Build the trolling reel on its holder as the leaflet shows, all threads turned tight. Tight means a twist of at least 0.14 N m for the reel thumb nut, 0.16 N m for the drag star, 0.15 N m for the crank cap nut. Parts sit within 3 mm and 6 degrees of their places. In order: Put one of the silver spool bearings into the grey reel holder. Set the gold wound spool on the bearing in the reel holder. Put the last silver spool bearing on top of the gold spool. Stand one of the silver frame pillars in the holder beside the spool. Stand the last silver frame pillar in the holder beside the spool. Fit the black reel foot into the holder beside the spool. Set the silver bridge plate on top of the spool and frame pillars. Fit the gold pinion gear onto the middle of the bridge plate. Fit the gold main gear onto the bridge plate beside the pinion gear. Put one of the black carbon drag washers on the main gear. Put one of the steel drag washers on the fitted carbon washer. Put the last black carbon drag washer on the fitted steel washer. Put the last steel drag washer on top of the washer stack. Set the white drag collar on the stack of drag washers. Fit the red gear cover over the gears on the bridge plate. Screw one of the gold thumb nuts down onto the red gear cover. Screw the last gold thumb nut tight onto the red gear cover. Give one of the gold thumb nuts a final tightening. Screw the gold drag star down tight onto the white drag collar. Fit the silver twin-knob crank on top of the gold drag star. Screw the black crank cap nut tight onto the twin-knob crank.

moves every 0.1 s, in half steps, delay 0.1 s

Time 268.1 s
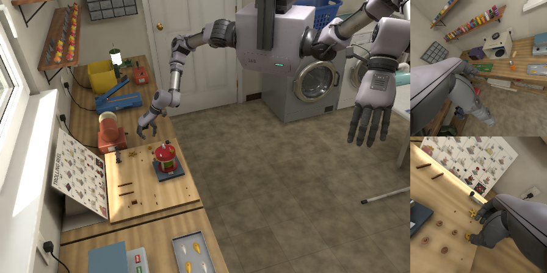C536 R405753607501600500404501472034t515522624i523572625m505571625r489540566l473538559e455660679 L585622421500600500548500588096t515512623i526395624m505394625r484394622l460398603e637567511

R490570513
R497552504
R500532500
R500514500
hold
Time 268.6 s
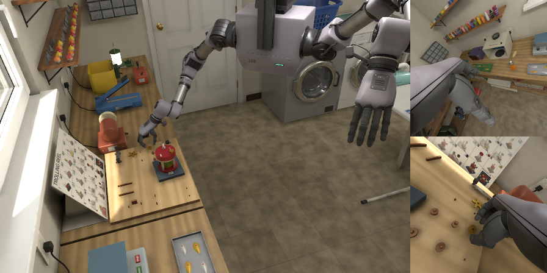C536 R403768610500600500404500472034t515522624i523572625m505571625r489540566l473538559e470681675 L585622421500600500548500588096t515512623i526395624m505394625r484394622l460398603e637567511

hold
hold
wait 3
R500510496
R499520494
R499524494
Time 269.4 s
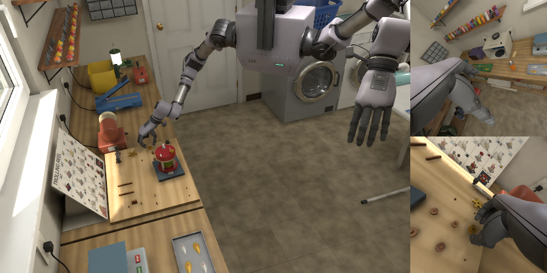C536 R403768609500600500404500472034t515522624i523572625m505571625r489540566l473538559e471683674 L585622421500600500548500588096t515512623i526395624m505394625r484394622l460398603e636567511

R500520498
R500512500
hold
hold
hold
